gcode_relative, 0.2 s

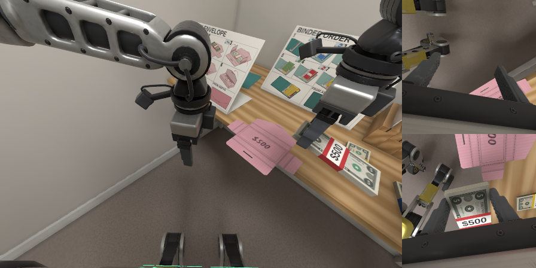R 319 -226 983, 0 0 -100, 72 -69 0, 66. L 329 23 921, 0 0 -100, 98 -21 0, 92. Base. Camera 117 1 1200, 66 1 -75, 2 -100 0

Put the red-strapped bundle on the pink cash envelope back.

T1 G91 G1 X0.0 Y0.6 Z0.0 A0.0 B0.0 C0.0 S56.0
M100 (base) -33.2 0.9 -2.8
